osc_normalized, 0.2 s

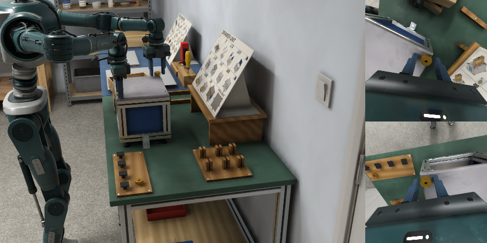R 375 -275 1055, -1 0 -100, -8 100 0, 37. L 555 -45 1056, 0 1 -100, 97 24 0, 44. Base. Camera 318 -1897 1641, 17 90 -41, 98 -19 -2

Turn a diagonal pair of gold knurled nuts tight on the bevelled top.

[-0.003, 0.003, -0.001, -0.002, 0.002, 0.700, 0.33, 0.000, 0.000, 0.000, 0.000, 0.000, 0.000, 0.19, 0.000, 0.000, 0.000]
